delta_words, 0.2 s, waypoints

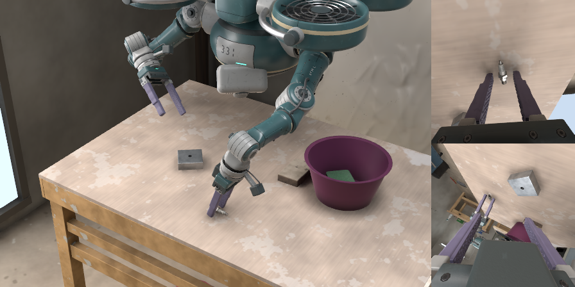R -127 924 1646, 45 59 -67, 57 39 72, 80. L -2 1058 1379, -27 94 21, -60 1 -80, 36. Camera 1074, 0 53 85, 100 1 0

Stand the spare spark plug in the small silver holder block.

R right 0 L down 1 tipaway 0
